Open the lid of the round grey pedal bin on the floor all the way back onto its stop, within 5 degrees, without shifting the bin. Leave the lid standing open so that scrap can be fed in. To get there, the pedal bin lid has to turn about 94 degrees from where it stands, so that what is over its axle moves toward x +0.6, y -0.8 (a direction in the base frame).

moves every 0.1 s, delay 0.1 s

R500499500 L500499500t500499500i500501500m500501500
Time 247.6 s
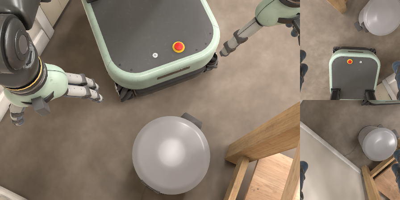C573 R455637290500600500594500534126t500425646i512574647m488574647e457581314 L553639323500600500406500466126t500575645i512426647m488426647e551583347

L498500499499500501500t500488500i500512500m500512500
L494502497499499502500i500512500m500512500
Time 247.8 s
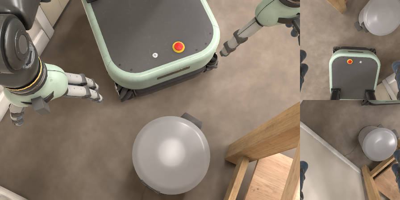C573 R455637290500600500594500534126t500425646i512574647m488574647e457581314 L553639323500600500406500466126t500574646i512427647m488427647e551583347

L486506494497497505500t500490500i500511500m500511500
L477511490495495508500t500493500i500511500m500511500
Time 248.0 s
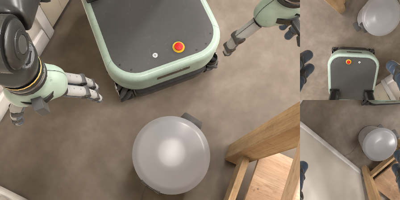C573 R455637290500600500594500534126t500425646i512574647m488574647e457581314 L551639322498600499406498466110t500564646i512437647m488437647e550583347

L471520485493494511500t500494500i500511500m500511500
L469529482492493513500t500494500i500511500m500511500
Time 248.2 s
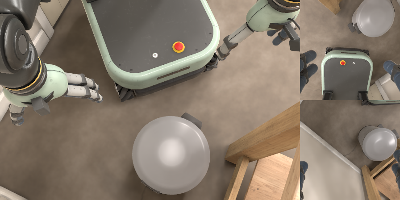C573 R455637290500600500594500534126t500425646i512574647m488574647e457581314 L547642320493600496408492463099t500560646i512444647m488444647e549585347

L472539480491492514500t500494500i500511500m500511500
L477546481491492515500t500493500i500511500m500511500
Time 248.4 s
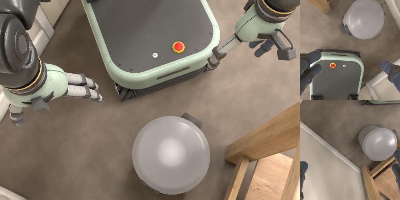C573 R455637290500600500594500534126t500425646i512574647m488574647e457581314 L541648317485598490410483459089t500556646i512450647m488450647e548589347

L485551483491492515500t500492500i500510500m500510500
L493554486491492514500t500491500i500505500m500505500
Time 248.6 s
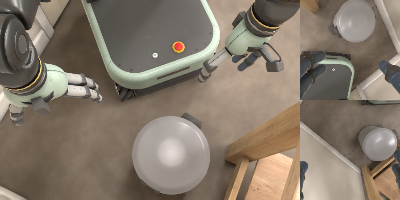C573 R455637290500600500594500534126t500425646i512574647m488574647e457581314 L536656313477596484414472456078t500552646i512457647m488457647e548596347

L499556489491492514500t500491500i500503500m500503500
L502558493491492514500t500491500
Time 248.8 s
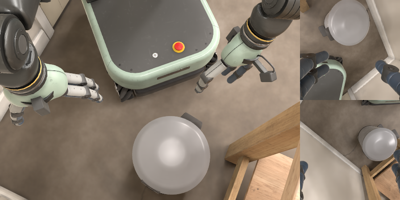C573 R455637290500600500594500534126t500425646i512574647m488574647e457581314 L535666310470593478420463454070t500547646i512460647m488460647e550605348

L505558498490492514500t500496499i500507499m500507499
L506557504490491514500t500497500i500501500m500501500
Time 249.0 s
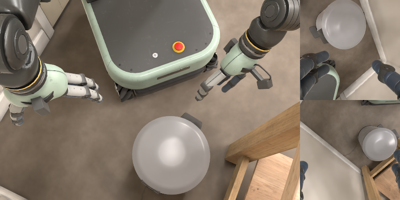C573 R455637290500600500594500534126t500425646i512574647m488574647e457581314 L535677309463588471426453452063t500542646i512461647m488461647e553615350

L506554508490491514500t500491499i500506499m500506499
L504551511490491515500t500499500i500497500m500497500
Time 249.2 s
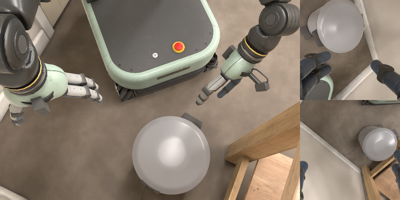C573 R455637290500600500594500534126t500425646i512574647m488574647e457581314 L536687309457583464433444452059t500540646i512464647m488464647e557626354

L502543512491492514500
L500534512493493511500
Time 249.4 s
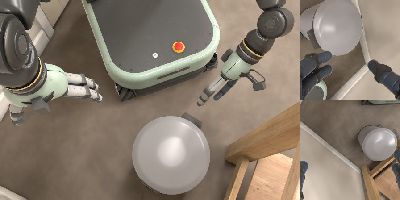C573 R455637290500600500594500534126t500425646i512574647m488574647e457581314 L536696311451576456441435452056t500537645i512464646m488464646e560637358

L498523509495495508500
L498514506497496505500
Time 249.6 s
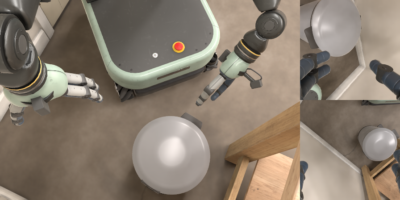C573 R455637290500600500594500534126t500425646i512574647m488574647e457581314 L536702313448570451448429453060t500539646i512462646m488462646e562645363

L498507503498498503500
hold
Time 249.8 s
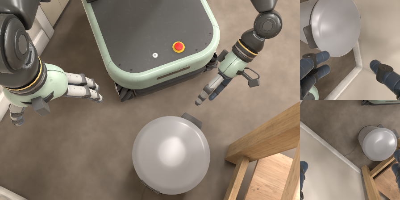C573 R455637290500600500594500534126t500425646i512574647m488574647e457581314 L536704314447568449451426453061t500539646i512461646m488461646e562649365

hold
L500500500
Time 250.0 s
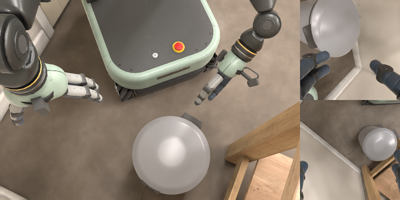C573 R455637290500600500594500534126t500425646i512574647m488574647e457581314 L535705314447567448452426453061t500539646i512461646m488461646e562650366

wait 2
R500501500 L500501500
R500507500e500507500 L500506500e500507500
R500514500e500515500 L500514500e500515500
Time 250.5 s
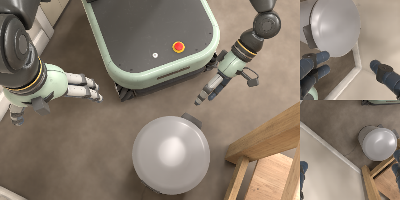C573 R455637290500600500594500534126t500425646i512574647m488574647e457581314 L535705314447567448452426453061t500539646i512461646m488461646e562650366

R500522500e500523500 L500522500e500523500
R500528500e500528500 L500528500e500529500
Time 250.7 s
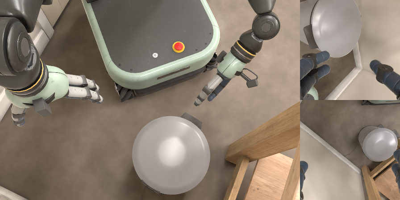C573 R455639290500600500594500534126t500425646i512574647m488574647e457584314 L535707314447567448452426453061t500539646i512461646m488461646e562652366

R501532500e500531500 L500532500e500532500
R501528500e500528500 L500528500e500528500
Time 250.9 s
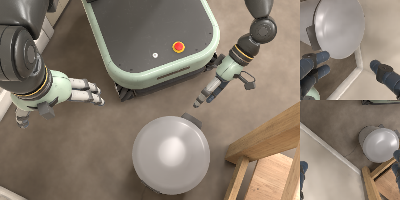C573 R455644290500600500594500534126t500425646i512574647m488574647e457589314 L535712314447567448452426453061t500539646i512461646m488461646e562657366

R501523500e500523500 L500523500e500524500
R500523500e500524500 L500523500e500524500
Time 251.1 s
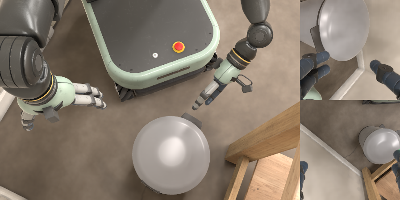C573 R456650290500600500594500534126t500425646i512574647m488574647e457594314 L535718314447567448452426453061t500539646i512461646m488461646e562663365

R500525500e500526500 L500525500e500526500
R500525500e500526500 L500525500e500526500
